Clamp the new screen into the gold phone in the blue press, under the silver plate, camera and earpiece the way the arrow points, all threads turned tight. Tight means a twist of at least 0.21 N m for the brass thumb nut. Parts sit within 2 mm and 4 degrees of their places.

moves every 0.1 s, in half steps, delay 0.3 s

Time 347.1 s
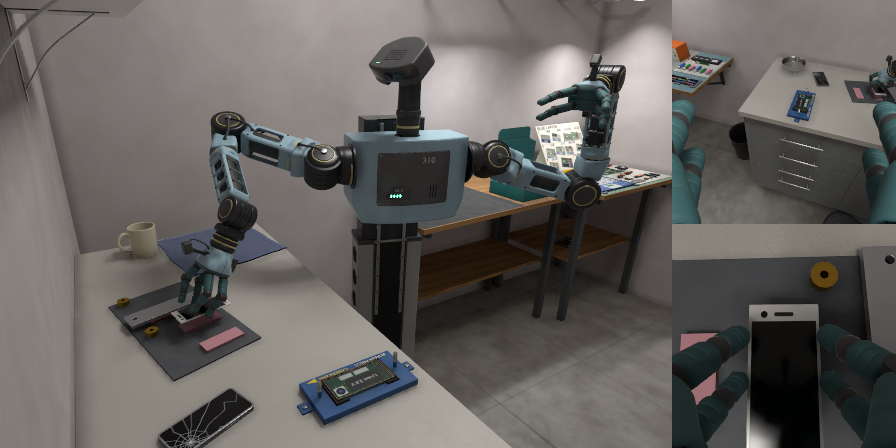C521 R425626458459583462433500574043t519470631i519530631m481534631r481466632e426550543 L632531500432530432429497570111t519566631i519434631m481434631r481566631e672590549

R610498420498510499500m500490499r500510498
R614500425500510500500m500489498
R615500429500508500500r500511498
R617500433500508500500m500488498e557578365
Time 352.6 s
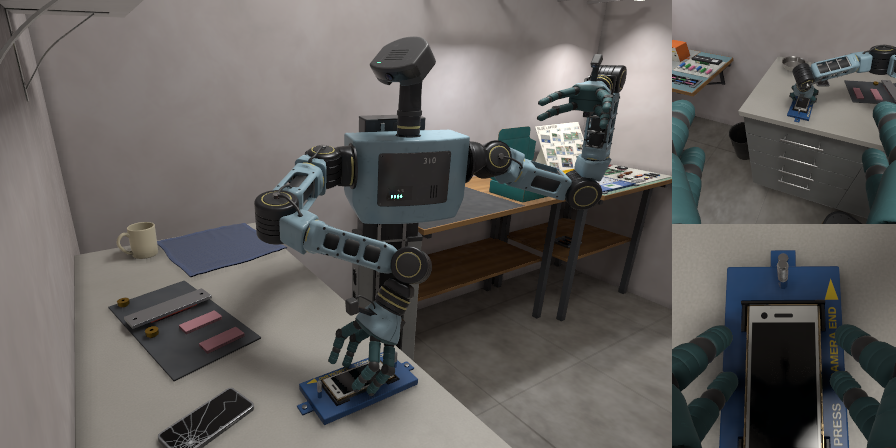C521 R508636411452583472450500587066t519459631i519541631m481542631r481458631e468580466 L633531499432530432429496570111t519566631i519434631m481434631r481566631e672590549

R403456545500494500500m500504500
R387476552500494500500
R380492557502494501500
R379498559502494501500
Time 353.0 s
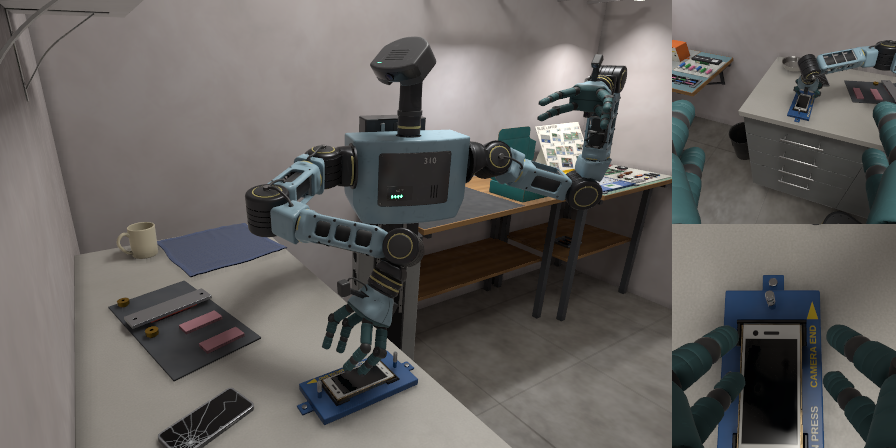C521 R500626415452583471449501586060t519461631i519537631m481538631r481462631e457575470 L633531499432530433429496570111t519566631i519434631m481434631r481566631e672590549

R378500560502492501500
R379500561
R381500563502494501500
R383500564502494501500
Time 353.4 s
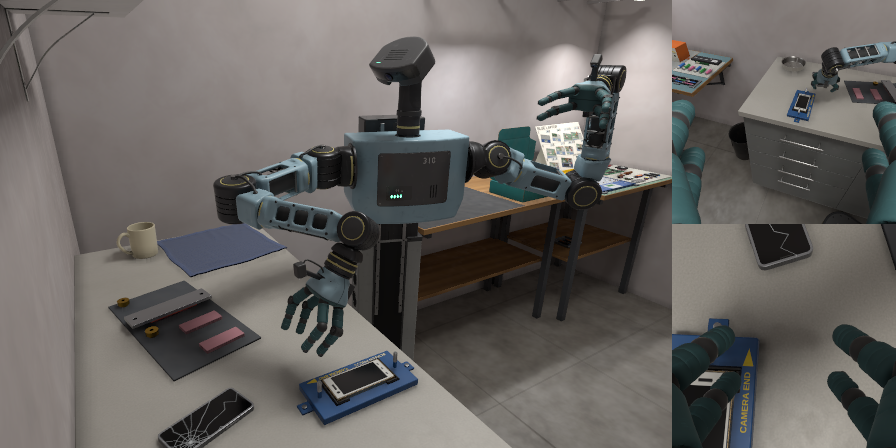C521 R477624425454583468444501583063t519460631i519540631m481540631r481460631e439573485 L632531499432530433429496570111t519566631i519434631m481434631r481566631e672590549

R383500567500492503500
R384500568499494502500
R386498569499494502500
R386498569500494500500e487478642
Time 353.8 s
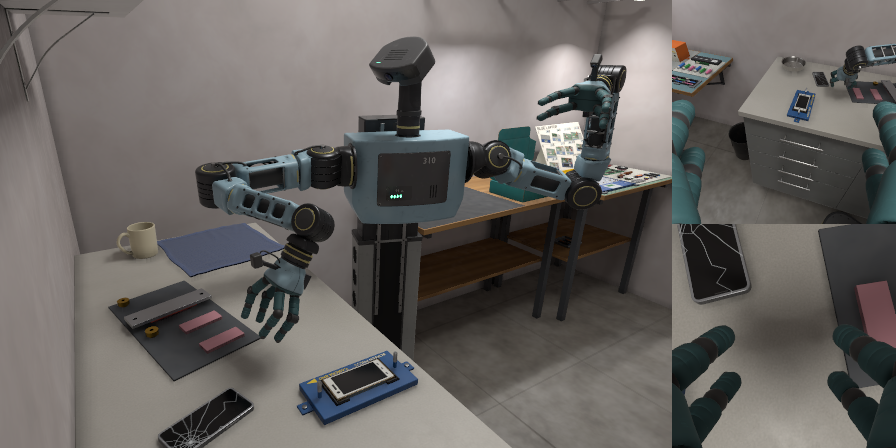C521 R459624435455583467441500581063t519460631i519540631m481540631r481460631e426570507 L632531499432530433429496570111t519566631i519434631m481434631r481566631e672590549

R387498570502492501500e499480642
R391500573502492501500e512482639
R391500576499494502500
R391500576499494502500
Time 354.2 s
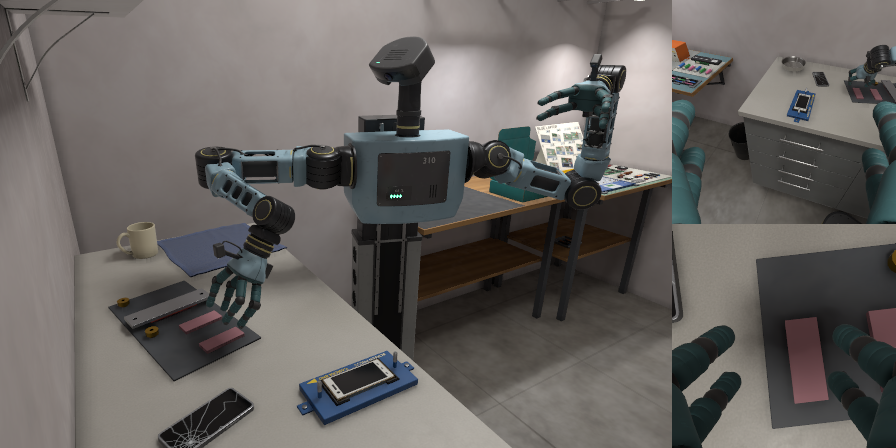C521 R436624448456583464437500578063t519460631i519540631m481540631r481460631e422566533 L632531499432530433429496570111t519566631i519434631m481434631r481566631e672590549

R391498579499494502500
R392500577499494502500e545482597
R396510575499494502500e543486580
R404522569500494503500e536492563
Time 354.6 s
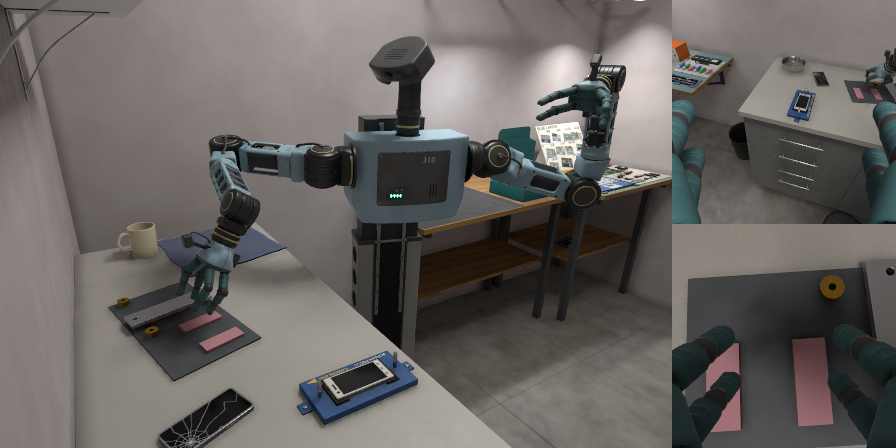C521 R419624460458582462434500575063t519460631i519540631m481540631r481460631e428562556 L632531499432530433429496570111t519566631i519434631m481434631r481566631e672590549

R431536552
R459544531
R481534513500498500500
R495518503
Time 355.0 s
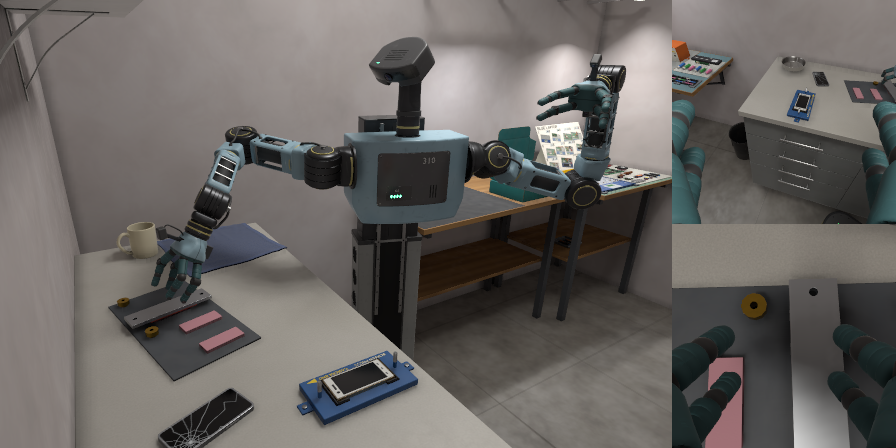C521 R401626472458582460431500572063t519460631i519540631m481540631r481460631e434560567 L632531499432530433429496570111t519566631i519434631m481434631r481566631e673590549

hold
hold
hold
hold
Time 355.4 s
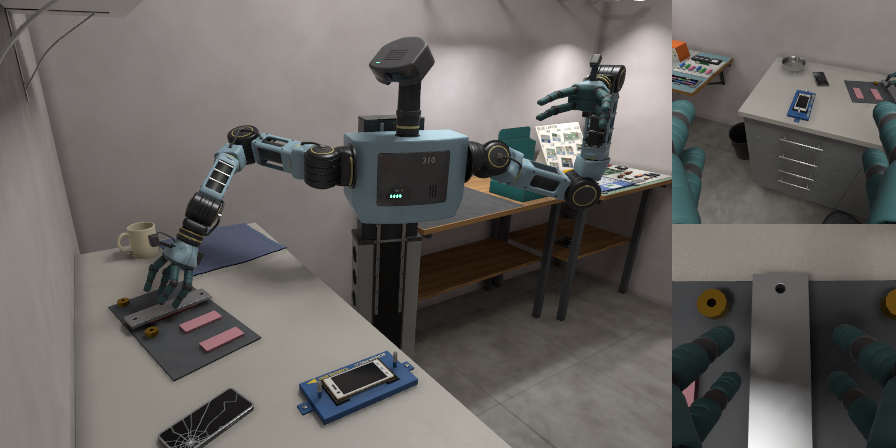C521 R398632475459582459430500571063t519460631i519540631m481540631r481460631e434560567 L632531499432530432429496570111t519566631i519434631m481434631r481566631e672590549

hold
hold
R501500498
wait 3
R501510498
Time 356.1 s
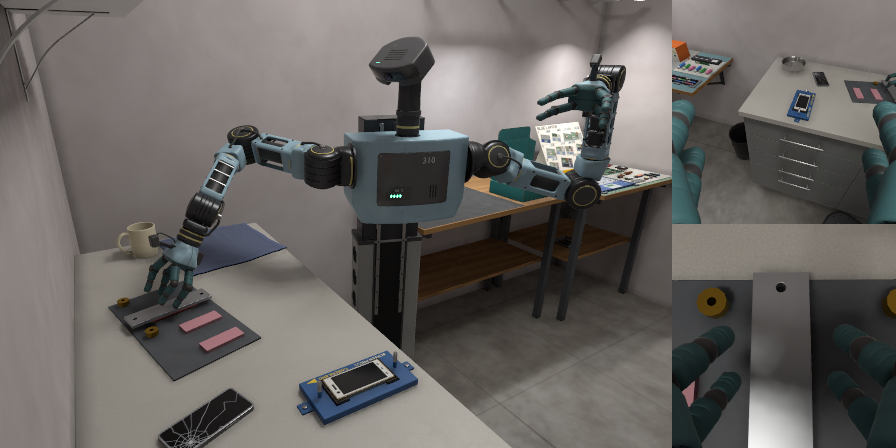C521 R398632475459582460430500571063t519460631i519540631m481540631r481460631e434560567 L632531499432530432429496570111t519566631i519434631m481434631r481566631e672590549

R503520497500502500500
R503528497
R501526498
R502518501
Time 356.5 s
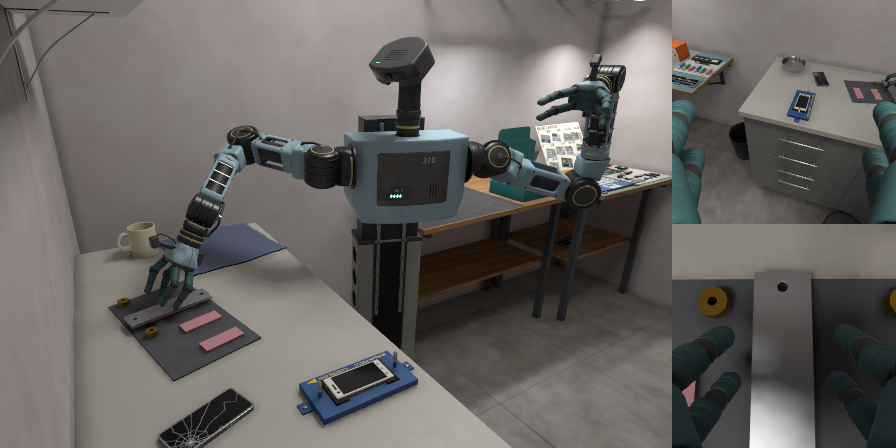C521 R398634474459582460431500572063t519460631i519540631m481540631r481460631e433561567 L632531499432530432429496570111t519566631i519434631m481434631r481566631e672590549

hold
hold
hold
R500500500
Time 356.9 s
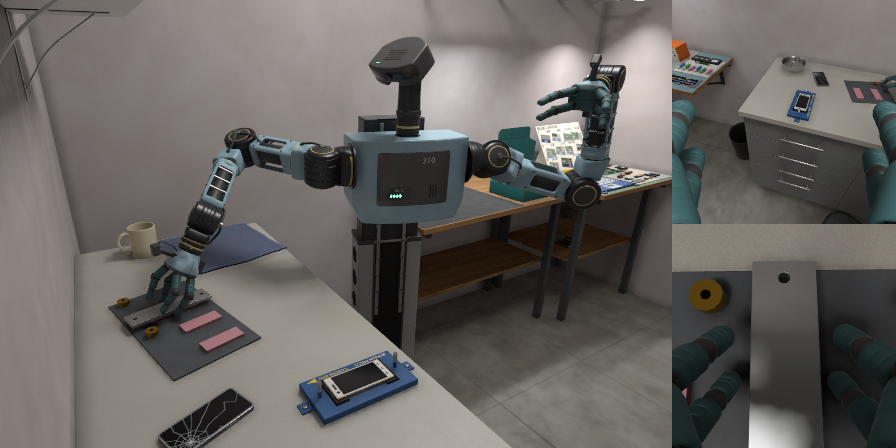C521 R398637474458582460431500572063t519460631i519540631m481540631r481460631e433562566 L632531499432530432429496570111t519566631i519434631m481434631r481566631e672590549

Rt500506500i500494500m500494500r500506500
Rt500512500i500488500m500488500r500512500
Rt500512500i500488500m500488500r500512500
Rt500504499i500494499m500494499r500506499
Rt500511497i500481495m500479495r500521495
Rt500522492i500465485m500461484r500539484
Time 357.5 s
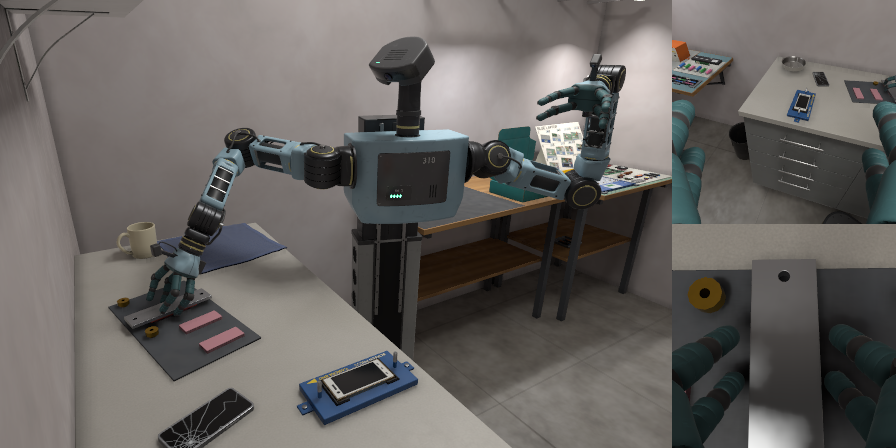C521 R398637474458582460431500572048t519468631i519533631m481533631r481467631e432562565 L632531499432530432429496570111t519566631i519434631m481434631r481566631e672590549

Rt500529487i500457475m500450473r500550472
Rt500517492i500474485m500455477r500545477
Rt500484507i500524510m500494500r500506500
Rt500483507i500526511m500493500
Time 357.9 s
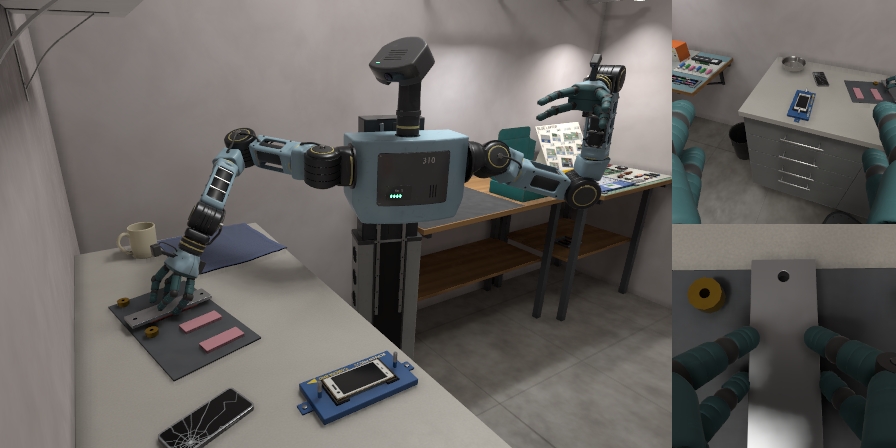C521 R398637474459582460431500572003t519487626i519507624m481531631r481469631e432562565 L632531499432530432429496570111t519566631i519434631m481434631r481566631e672590549

Rm500491500r500508500
R499498502m500489500r500510500
R500494500t500499501i500504501m500488499r500512499
R501476498m500487498r500513498
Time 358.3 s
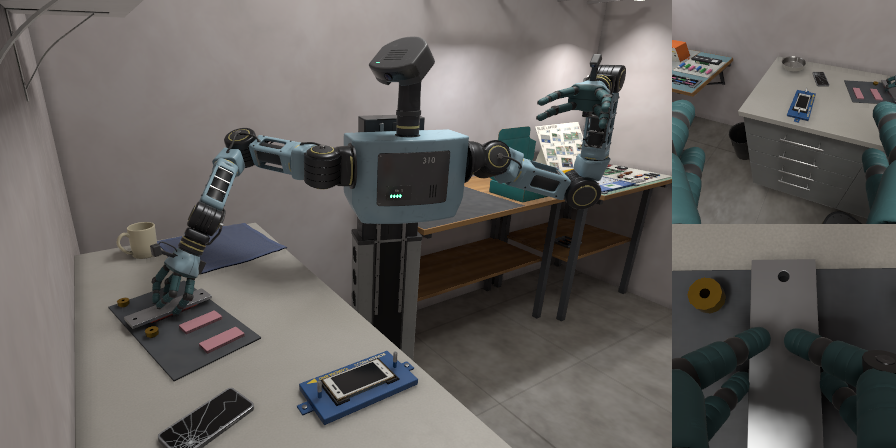C521 R398637474458582460431500572025t519477630i519518629m481532631r481468632e432562565 L632531499432530432429497570111t519566631i519434631m481434631r481566631e672590549

R507452495m500486498r500514497e506492508
R527428483500502500500m500485498r500515497
R552420465500504500500m500484497r500516497
R577440447500506500500m500482496r500517496
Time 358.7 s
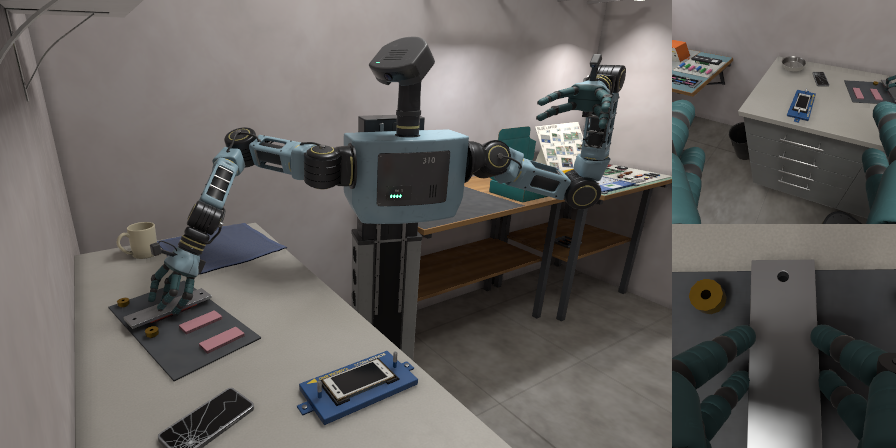C521 R398635474458582460431500572035t519474631i519525631m481532632r481468633e433561566 L632531499432530432429497570111t519566631i519434631m481434631r481566631e672590549

R594466433500508500500r500518495
R604488425500508500500m500480495r500519495e457520410
R608496423500508500500m500479494r500520494e456524399
R609498424500506500500m500478494r500521495
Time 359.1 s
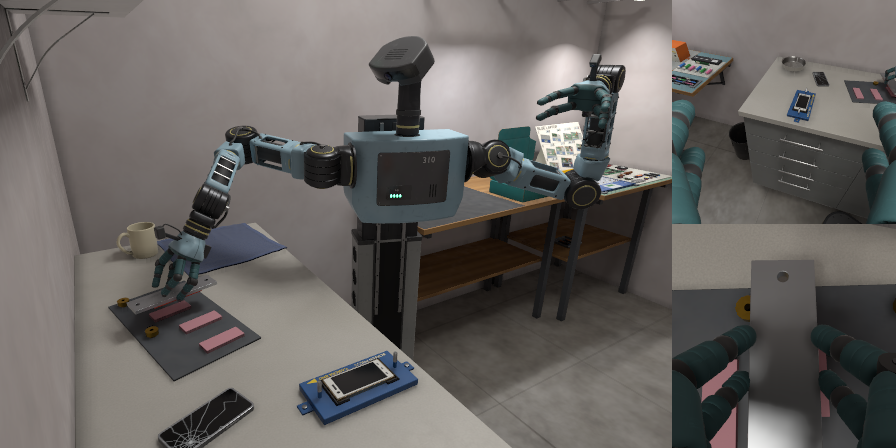C521 R408623467458582461433500574035t519474632i519525631m481531633r481469632e430560561 L632531500433530432429497570111t519566631i519434631m481434631r481566631e672590549

R611498428500506500500m500478493r500522494
R613498429500506500500m500477493r500523493
R613498432498506499500m500476492r500524493
R613498432498508499500m500475492r500525492
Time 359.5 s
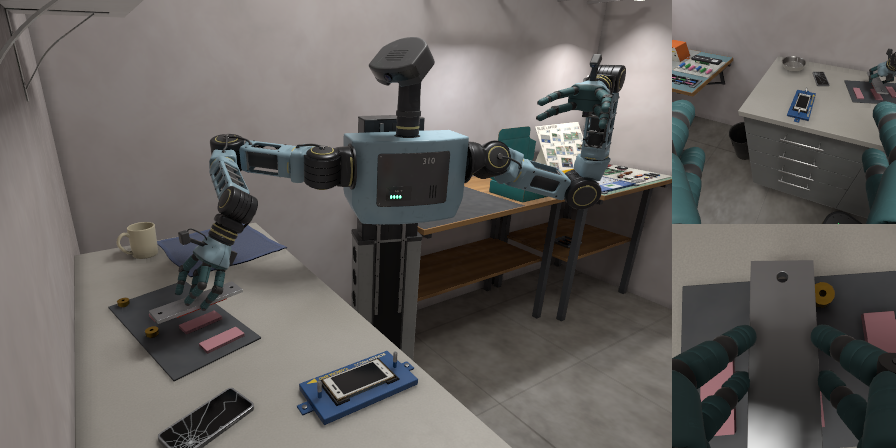C521 R427623454455582464436499577035t519474632i519525631m481531632r481468632e423564541 L632531499433530432429497570111t519566631i519434631m481434631r481566631e673590549

R613498435498508499500m500474492r500526492
R616498438500506500500m500473492r500527492
R618498439500506500500m500472491r500528491e550522360
R619498440500506500500r500529491e563516368
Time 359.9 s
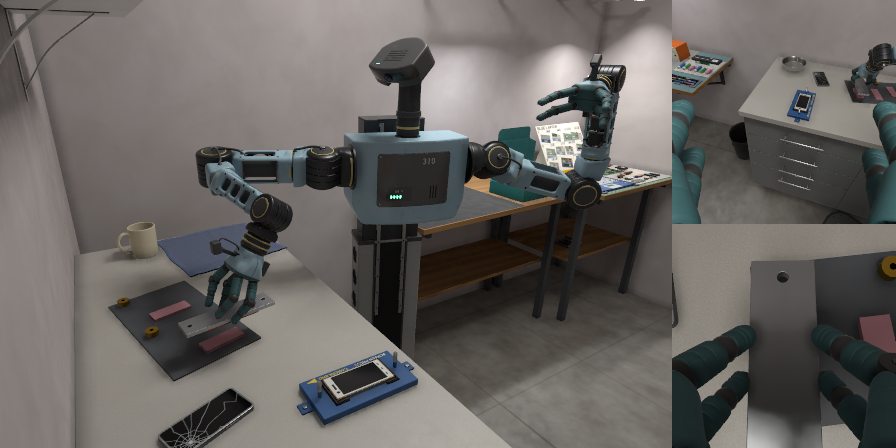C521 R449623440454582466441500581035t519474632i519525631m481531632r481469632e424569515 L632531499433530432428496570111t519566631i519434631m481434631r481566631e673590549

R618496442497506500500m500471490r500530490e577514375
R620496443497506500500m500470490r500531490e583512387
R620498446498506499500m500469489r500532489
R621498447498506499500m500468489r500533489
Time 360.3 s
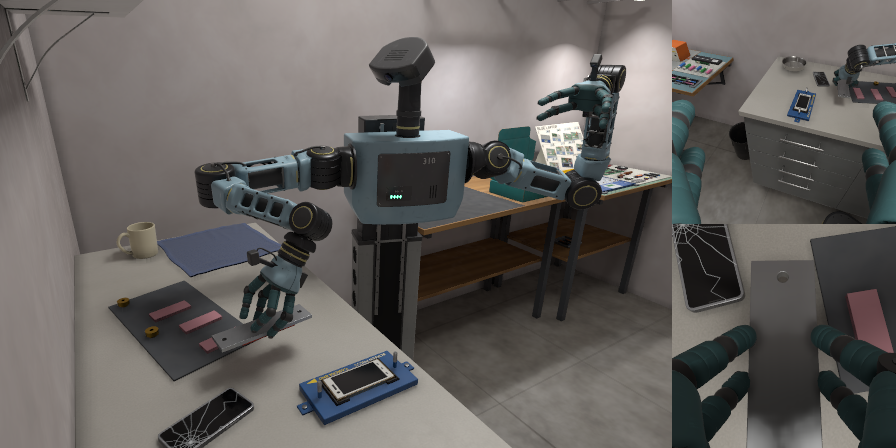C521 R470623429452582468444499583035t519474632i519525631m481531632r481469632e434573491 L632531499433530432428496570111t519566631i519434631m481434631r481566631e672590549

R620498449498506499500m500467488r500534488
R619500450498506499500r500535488e611496428
R611504454498506499500m500466487r500536487e613478438
R585516466m500465487e590476457
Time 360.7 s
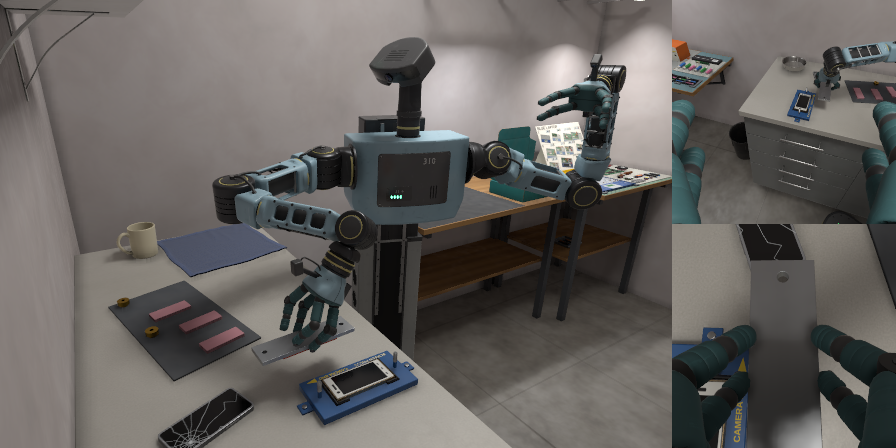C521 R491623419450582470448499585035t519474632i519525631m481531632r481469632e452575473 L632531499433530432428496570111t519566631i519434631m481434631r481566631e673590549

R551526480m500464486r500537485
R522522492r500538485
R504512498m500463485
Rm500462484r500539484
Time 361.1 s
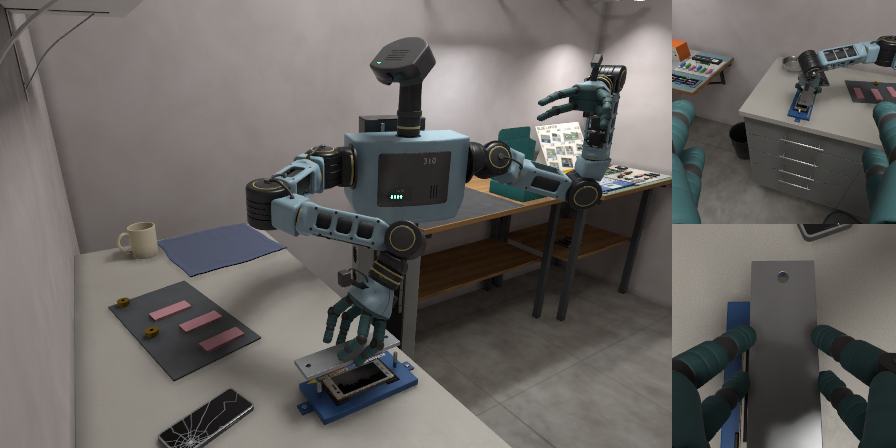C521 R506625412449581472451499587035t519474632i519525631m481531632r481469632e468572465 L633531499433530432428496570111t519566631i519434631m481434631r481566631e673590549

Rm500461484r500540483
R499498502500500500500r500541483
Rm500460483r500542482
Rm500459483
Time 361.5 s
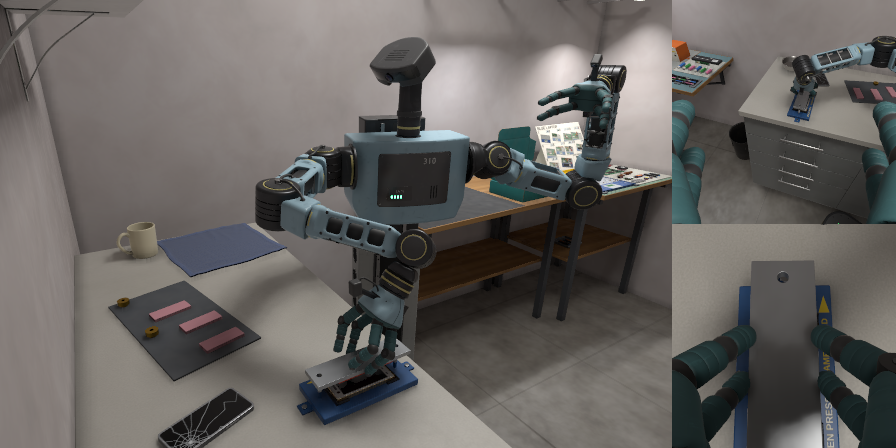C521 R508627411450582471451500587035t519474632i519525631m481531632r481469632e469573464 L632531499432530432429496570111t519566631i519434631m481434631r481566631e673590549

R497498503m500459482r500543481
R497502503m500458482
R496506505500500497500r500543482
R496510505
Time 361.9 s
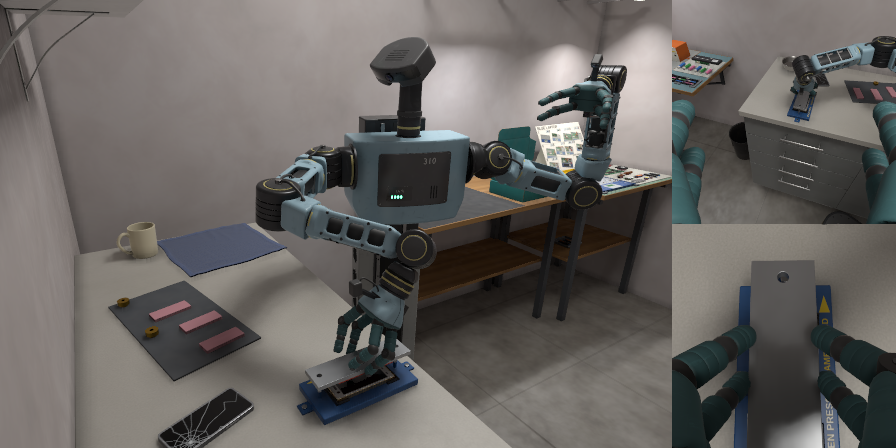C521 R508627411450581471451500587035t519474632i519525631m481531632r481469632e470573464 L633531499432530432429496570111t519566631i519434631m481434631r481566631e673590549

R497510503
R499510502
R499510502
R499512502
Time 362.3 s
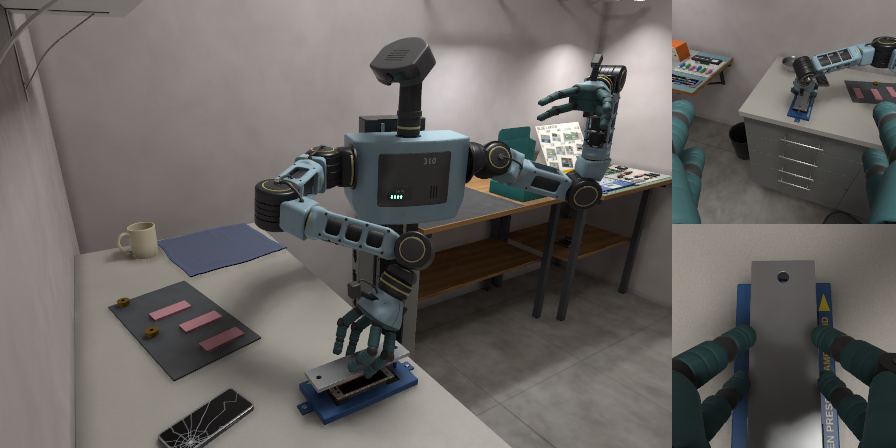C521 R508629411450582471451500587035t519474632i519525631m481531632r481469632e469573465 L633531499432530432429496570111t519566631i519434631m481434631r481566631e673590549

R497512503
R497510503
R497510503
R499510502
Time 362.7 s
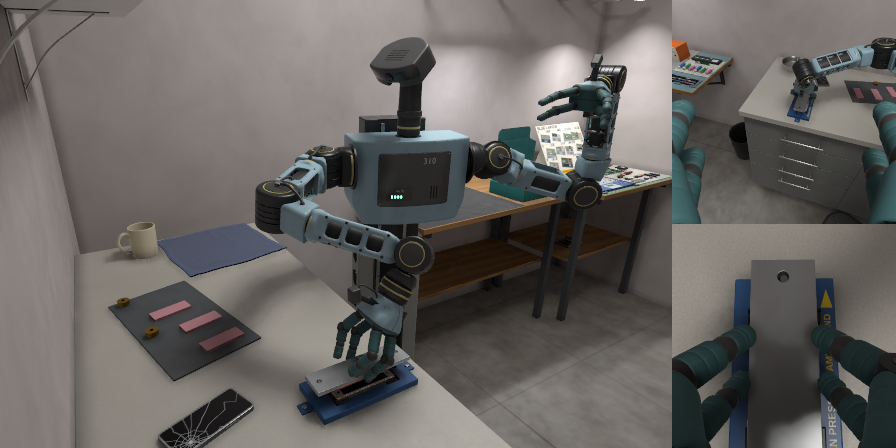C521 R508631411450582471451500587035t519474632i519525631m481531632r481469632e469574465 L633531499432530432429496570111t519566631i519434631m481434631r481566631e673590549

R499510502
R497512500
R496510502
R496508502
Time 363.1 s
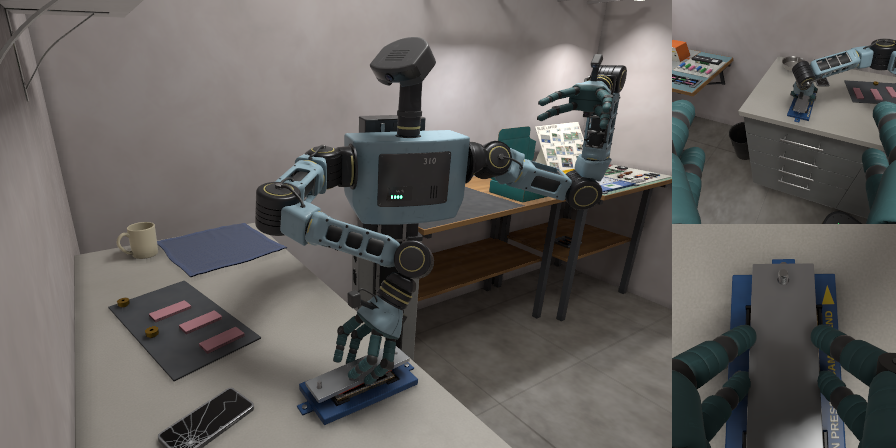C521 R508633411450582472451500587035t519474632i519525631m481531632r481469632e470575465 L633531499432530432429496570111t519566631i519434631m481434631r481566631e673590549

hold
hold
Rt500491499i500509500m500478494r500522494
Rt500486499i500515500m500517499r500483499
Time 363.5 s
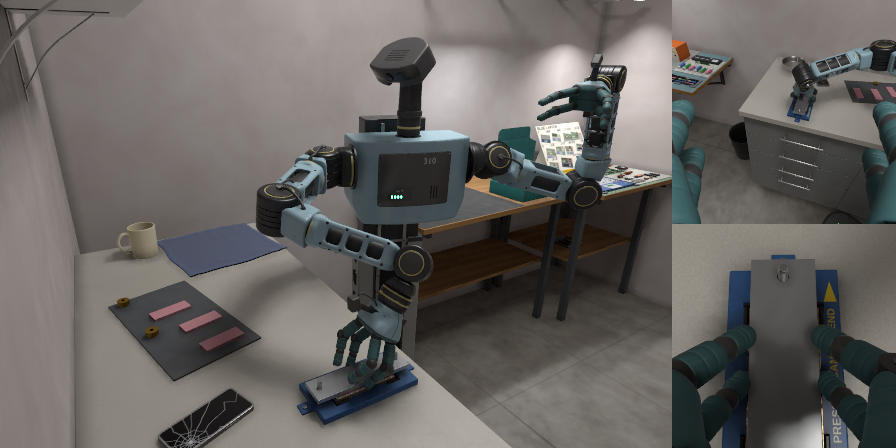C521 R508635412450582472451500587035t519474632i519525631m481531632r481469632e470576465 L633531499432530432429496570111t519566631i519434631m481434631r481566631e673590549

Rt500488500m500520499r500480499
R499500502m500521499r500479499
Rm500507499r500492499
Rt500499500m500495500r500504500
Rm500491500r500509500
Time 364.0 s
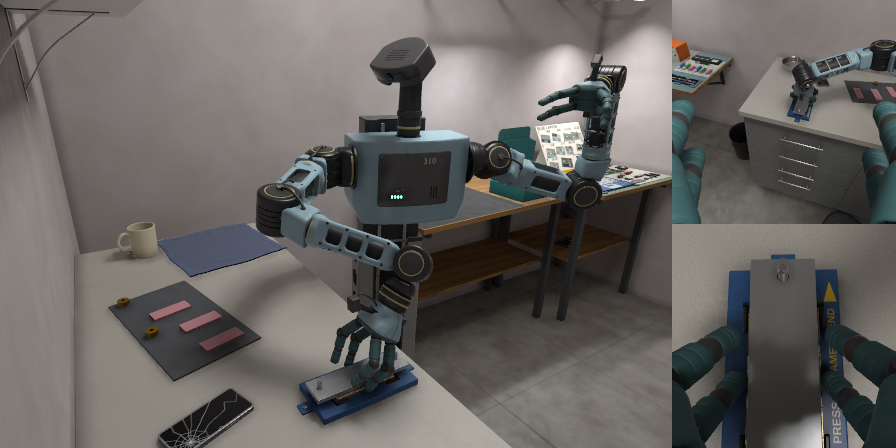C521 R508635411450582472451500587061t519461631i519539631m481547631r481453631e469576465 L633531499432530433429496570111t519566631i519434631m481434631r481566631e673590549

Rr500508500
Rm500496500
hold
hold
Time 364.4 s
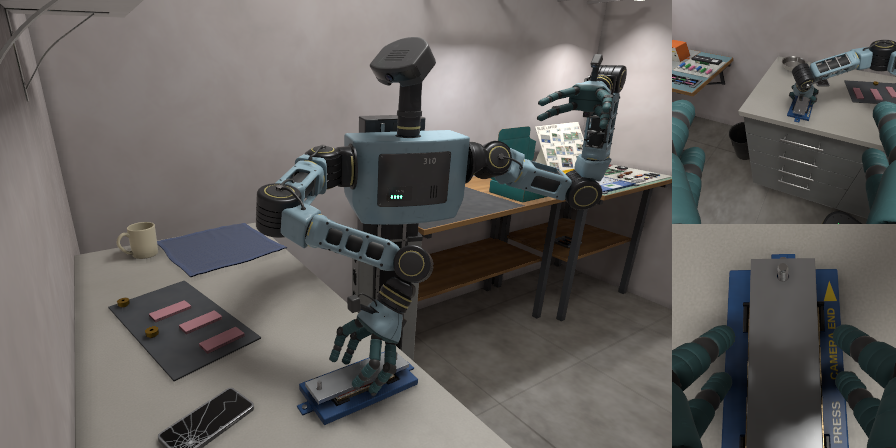C521 R508635412450582471451500587063t519460631i519540631m481543631r481456631e470576465 L633531499432530432429496570111t519566631i519434631m481434631r481566631e673590549

hold
hold
R495498503
hold
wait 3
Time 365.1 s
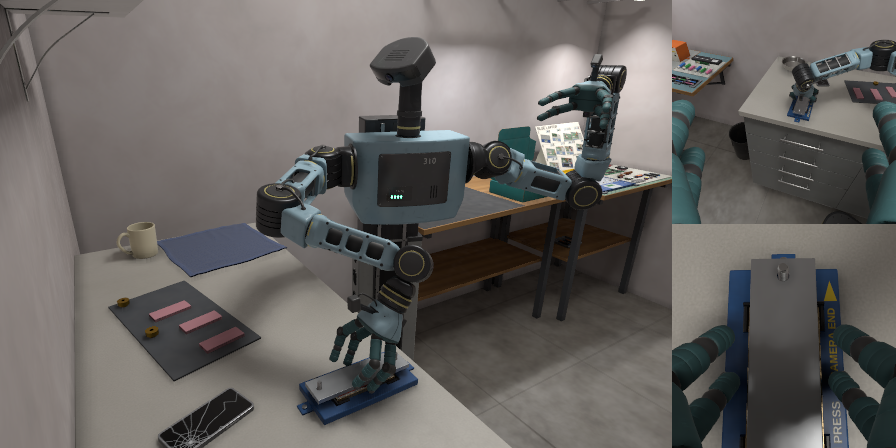C521 R508635412450582471451500587063t519460631i519540631m481541631r481459631e469576465 L633531499432530432429496570111t519566631i519434631m481434631r481566631e673590549

R495476503t500512500i500488500m500488500r500512500
R487452510497500497500
R458440525492500494500t500503500i500494500m500495500r500505500
R426444543488500490500t500514496i500477494m500477494r500523494
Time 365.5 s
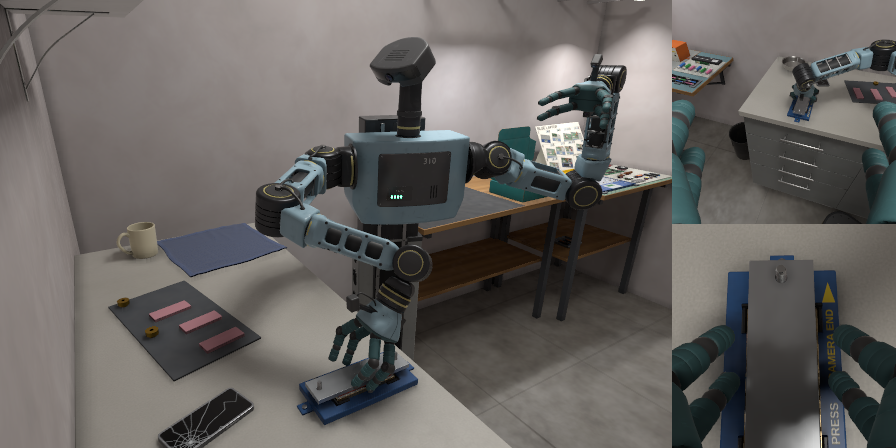C521 R507634412450582471451500587059t519463631i519538631m481538631r481462631e469575465 L633531499432530432429496570111t519566631i519434631m481434631r481566631e673590549

R399462557485500487500t500506499i500493499m500493499r500507499
R384480565486502486500t500516496i500480494m500479494r500521494
R379494569489502485500t500495501i500508502m500508502r500492502
R379500569491502485500t500493502
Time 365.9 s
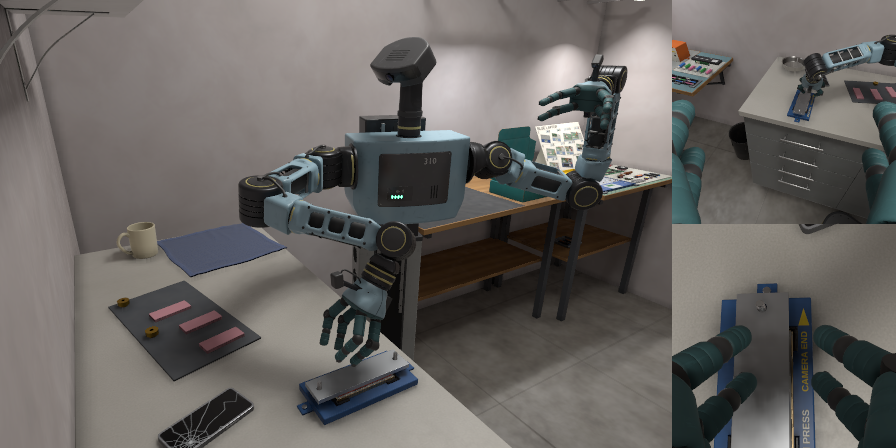C521 R497624417455582466450509586026t519477629i519520629m481520629r481479629e454571472 L633531499432529433429496570111t519566631i519434631m481434631r481566631e673590549

R379500569491502485500m500512503r500488503
R379500568494504485500
R379500568497504485500
R379500568499504486500
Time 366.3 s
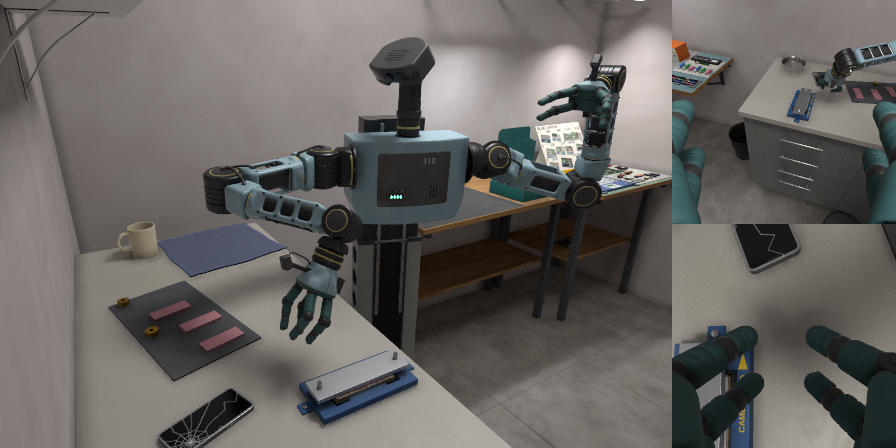C521 R476624429463584460452520586036t519473631i519525630m481526631r481474631e433571493 L632531499432530433429496570111t519566631i519434631m481434631r481566631e673590549

R379498568500504484500
R382498568501504486500e485490656
R380498567504504485500e503496645
R380498567504504485500e516502632
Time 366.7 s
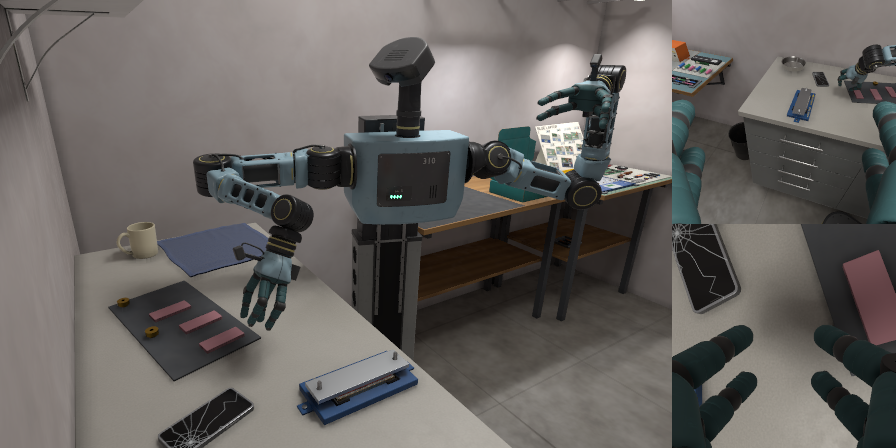C521 R455624441470586459456526586039t519472631i519527631m481528631r481472631e423569522 L632531499432530433429496570111t519566631i519434631m481434631r481566631e673590549

R380500567507506485500
R382498568509506486500
R382498568511506486500
R380498567511506486500e519502555
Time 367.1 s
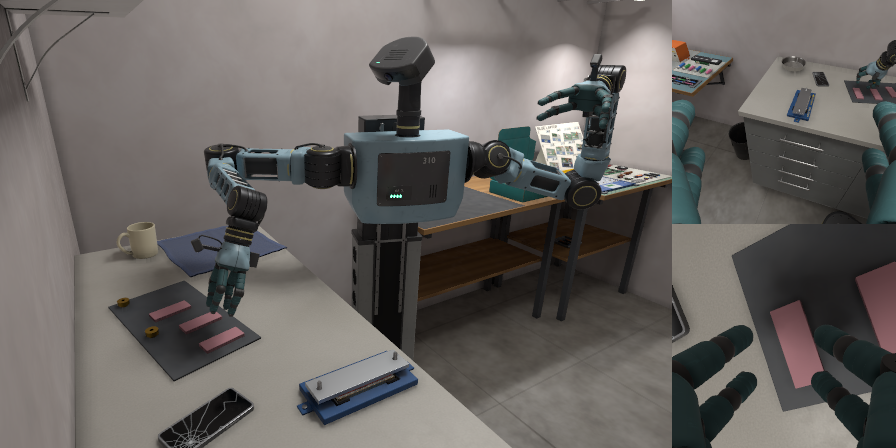C521 R431624454479590463461527588039t519472631i519527631m481528631r481472631e424568546 L632531499432530433429496570111t519566631i519434631m481434631r481566631e672590549

R381498565514506486500e514506537
R381500565516506487500
R383500564519506487500
R381500565520506488500
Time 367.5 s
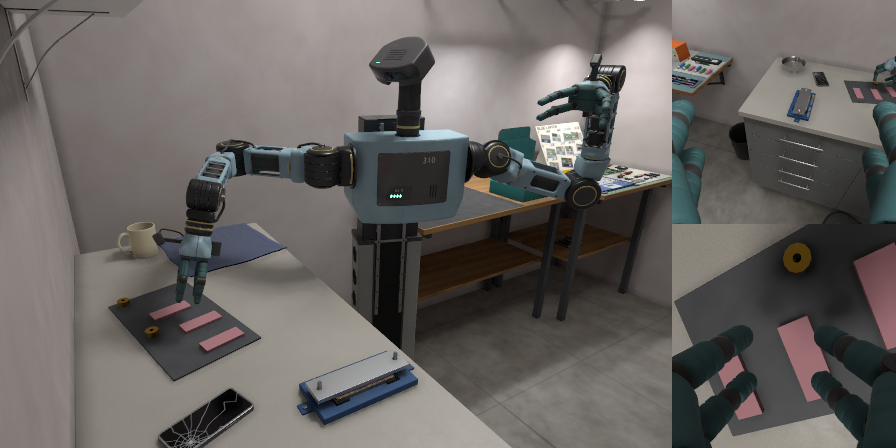C521 R413624464485594469466524591039t519472631i519527631m481528631r481472631e428568557 L632531499432530433429496570111t519566631i519434631m481434631r481566631e672590549

R383498564523506488500e489496473
R384502562526506488500e485500459
R392522559527508489500
R404542550529506490500
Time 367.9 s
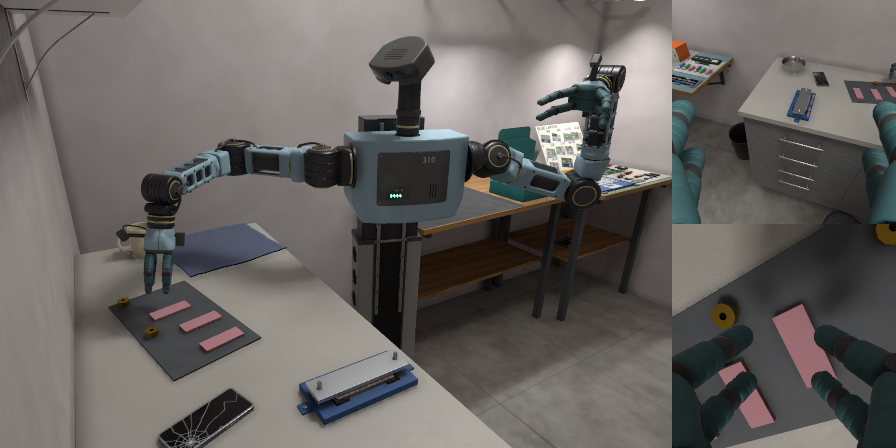C521 R392624476493598481471516594039t519472631i519527631m481528631r481472631e427567556 L632531499432530432429496570111t519566631i519434631m481434631r481566631e672590549

R434556536524506493500
R462556521517504498500
R485540509
R496518502504500501500
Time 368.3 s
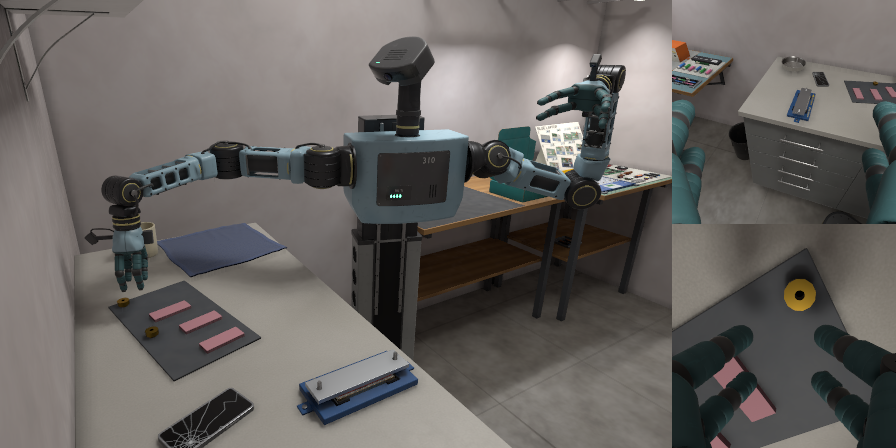C521 R375630485500600496476504597039t519472631i519527631m481528631r481472631e424568546 L632531499432530432429497570111t519566631i519434631m481434631r481566631e672590549

R502504501
hold
hold
hold
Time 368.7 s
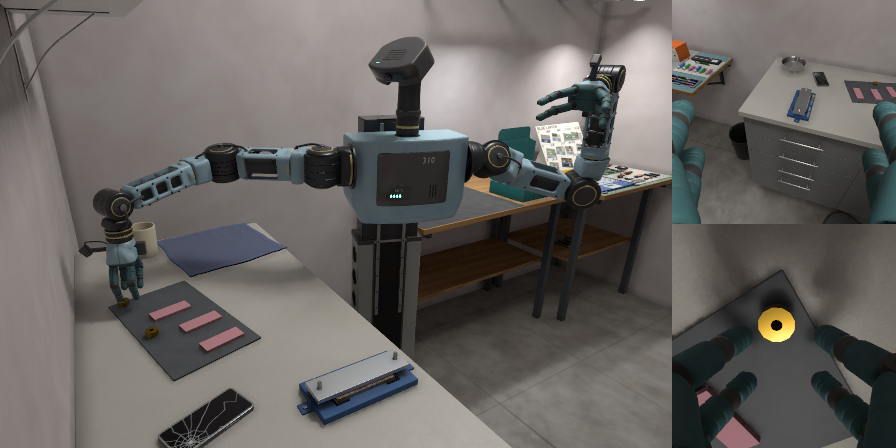C521 R373635487500600500476500597039t519472631i519527631m481528631r481472631e423568542 L632531499432530432429496570111t519566631i519434631m481434631r481566631e672590549

hold
R503498500
R504500498
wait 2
R502498501
hold
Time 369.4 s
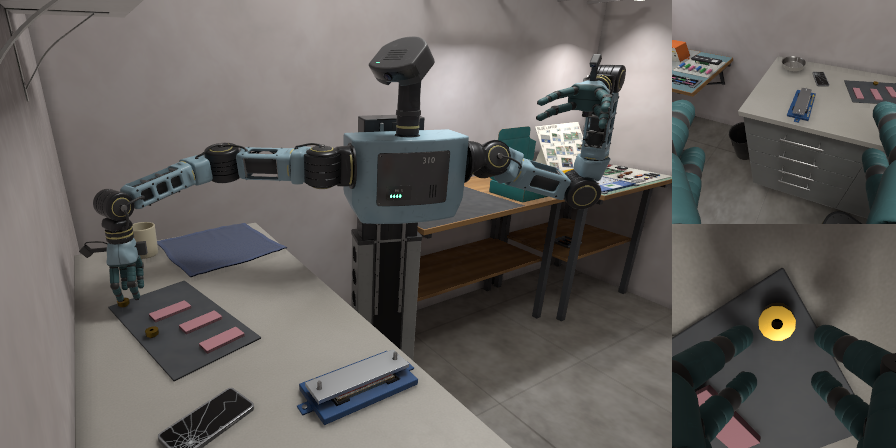C521 R373635486500600500476500597039t519472631i519527631m481528631r481472631e423568542 L632531499432530432429497570111t519566631i519434631m481434631r481566631e672590549

hold
R500500500
R500504497
R499508494
R501510496
R500510497
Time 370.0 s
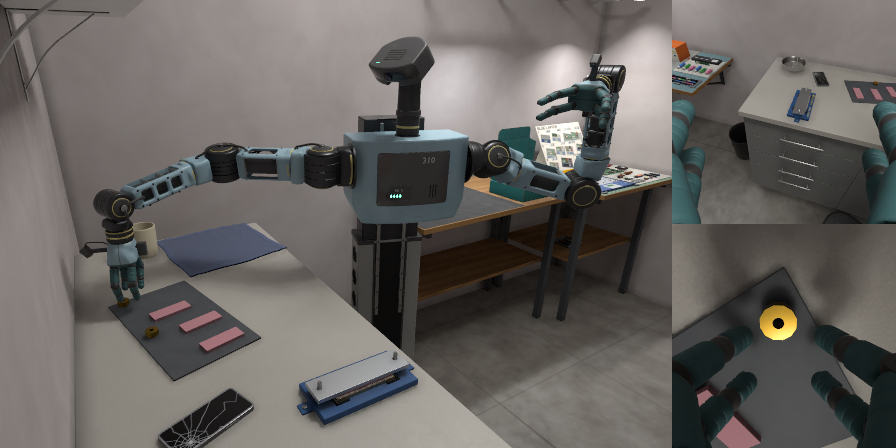C521 R373635486500600500476500597039t519472631i519527631m481528631r481472631e423568542 L632531499432530432429497570111t519566631i519434631m481434631r481566631e672590549

R500510500499500502500
R502510501
R502510501
R502510501
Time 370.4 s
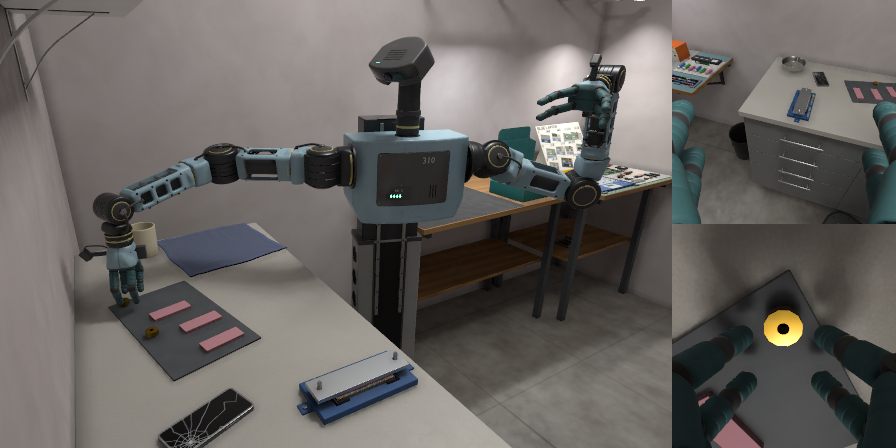C521 R373638485500600500476500597039t519472631i519527631m481528631r481472631e423568541 L632531499432530432429496570111t519566631i519434631m481434631r481566631e672590549

R500510500
R502508501
hold
R502502501
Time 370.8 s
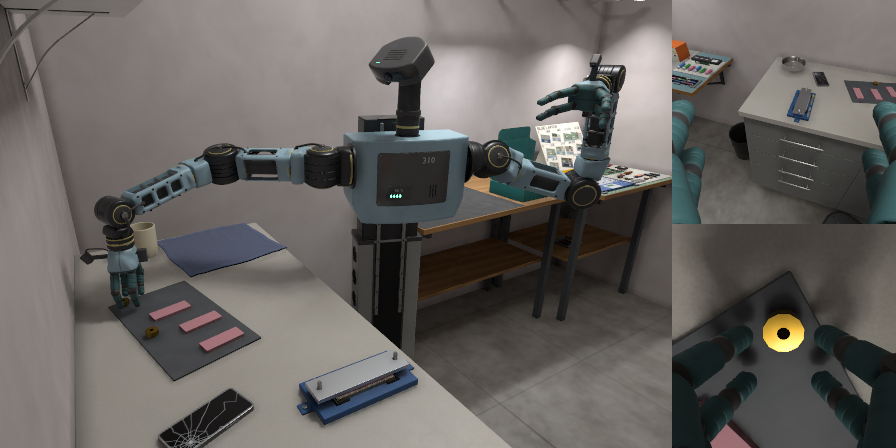C521 R373639485500600500476500597039t519472631i519527631m481528631r481472631e423569541 L632531499432530432429497570111t519566631i519434631m481434631r481566631e672590549

hold
hold
hold
Rt500509500i500492500m500492500r500508500
Rt500512500i500489500m500488500r500512500
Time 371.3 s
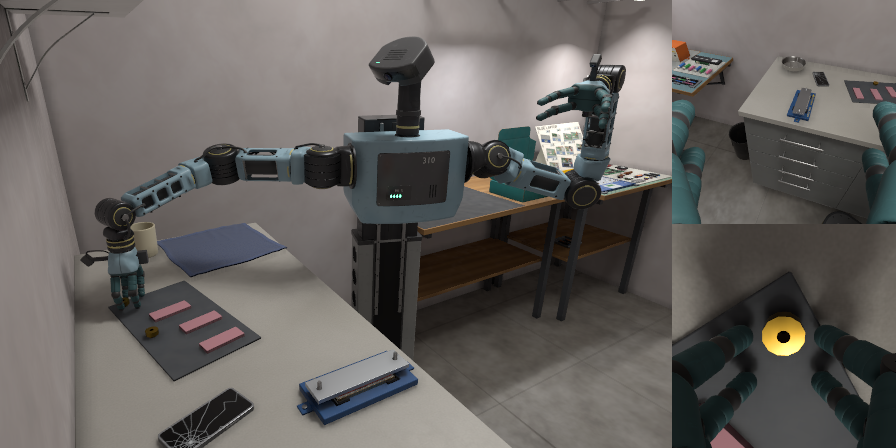C521 R373640485500600500476500597039t519472631i519527631m481528631r481472631e423569541 L632531499432530432429497570111t519566631i519434631m481434631r481566631e672590549

Rt500511500i500489500m500489500r500511500
Rt500503499i500496499m500496499r500504499
Rt500506496i500489496m500492496r500508496
Rt500511495i500482493m500486494r500514494
R502492501500498500500t500512495i500481493m500486494r500514494
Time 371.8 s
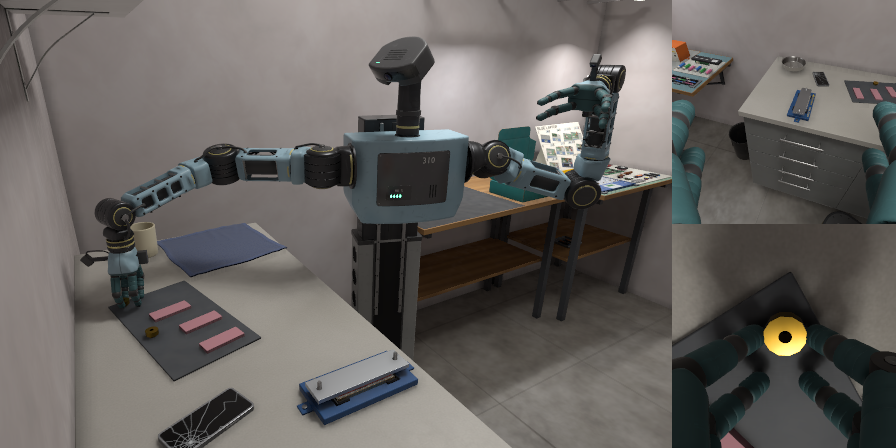C521 R373640485500600500476500597024t519481632i519521631m481517631r481483631e423569541 L632531499432530432429496570111t519566631i519434631m481434631r481566631e672590549

R503470500500496500500t500513496i500480493m500489496r500511496
R512444495500486500500r500506498e501496511
R532418480500462500500i500480492m500495498e504490514
R559412460500440500500e501492508
